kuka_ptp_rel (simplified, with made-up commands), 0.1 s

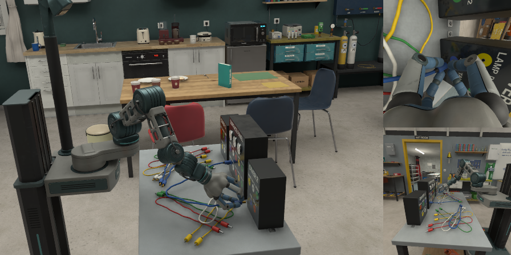R joints -15 74 48 107 -41 -5 -7, 651 -243 73, 76 1 -64, 46 -70 54, 19, tips 0 -23 156, 15 0 153, 0 15 153, -21 0 156. Torso joints 588. Base. Camera 348 -1524 862, 9 93 -35, 99 -11 -3

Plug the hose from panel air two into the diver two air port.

PTP_REL {A1 0.09, A2 -0.41, A3 0.17, A4 -0.44, A5 0.17, A6 0.02, A7 0.40}
GRIP(12.8)
SET_thumb({thumb_x 0.0, thumb_y 1.3, thumb_z 0.0})
SET_index({index_x -2.3, index_y 0.0, index_z -1.8})
SET_middle({middle_x 0.0, middle_y -2.4, middle_z -1.2})
SET_ring({ring_x 2.9, ring_y 0.0, ring_z -1.0})
